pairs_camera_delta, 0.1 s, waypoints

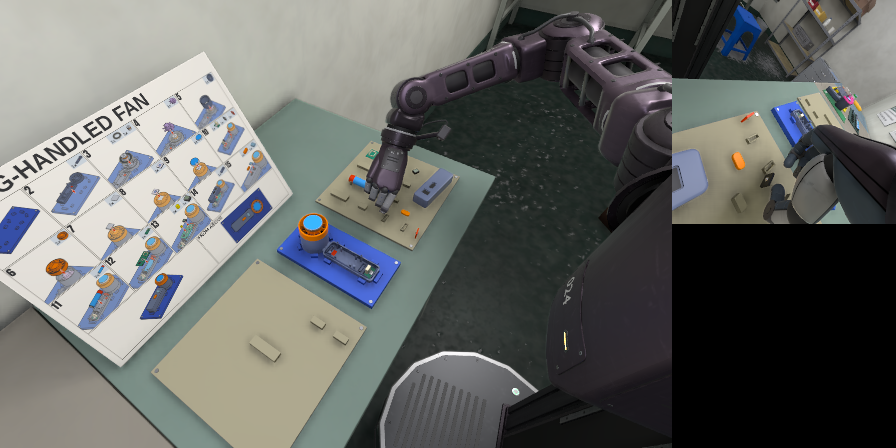R 97 -43 703, -11 58 81, -28 76 -58, 12, tips 15 22 91, 14 57 92, 5 37 62, -8 34 55, -18 33 50. Base. Camera 561, -2 -61 -79

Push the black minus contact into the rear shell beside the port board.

position x=+1 y=+12 z=+15 rotation rx=+0.1 ry=-0.1 rz=+0.0 grip=+1 thumb thumb_x=+0 thumb_y=+0 thumb_z=-1 index index_x=+1 index_y=+0 index_z=+0 middle middle_x=+0 middle_y=+0 middle_z=-1 ring ring_x=+0 ring_y=+0 ring_z=-1 little little_x=+0 little_y=+0 little_z=+0 | base forward=+0 left=+0 turn_left=+0.0
